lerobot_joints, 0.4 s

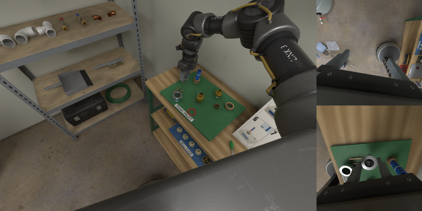R joints 95 26 -124 62 -62 18 100, 641 -340 84, 1 1 -100, 48 -88 0, 45. L joints -1 131 2 113 -72 37 120, 355 535 379, 0 0 -100, 0 -100 0, 110. Torso joints 738. Base. Camera 120 -21 643, 55 -17 -82, -30 -95 0
{"right_j1.pos": 94.9, "right_j2.pos": 26.1, "right_j3.pos": -124.1, "right_j4.pos": 61.8, "right_j5.pos": -62.4, "right_j6.pos": 18.4, "right_j7.pos": 100.1, "right_grip.pos": 41, "left_j1.pos": -1.1, "left_j2.pos": 130.6, "left_j3.pos": 1.7, "left_j4.pos": 113.1, "left_j5.pos": -71.6, "left_j6.pos": 36.9, "left_j7.pos": 120.3, "left_grip.pos": 100, "t1.pos": 738.0, "forward.pos": 0.0, "left.pos": 0.0, "turn_left.pos": 0.0}

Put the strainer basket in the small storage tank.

{"right_j1.pos": 107.3, "right_j2.pos": 37.4, "right_j3.pos": -119.7, "right_j4.pos": 91.0, "right_j5.pos": -70.8, "right_j6.pos": 13.5, "right_j7.pos": 113.6, "right_grip.pos": 34, "left_j1.pos": -1.2, "left_j2.pos": 130.7, "left_j3.pos": 1.8, "left_j4.pos": 113.1, "left_j5.pos": -71.6, "left_j6.pos": 36.9, "left_j7.pos": 120.4, "left_grip.pos": 100, "t1.pos": 738.2, "forward.pos": -0.1, "left.pos": 0.0, "turn_left.pos": 0.0}
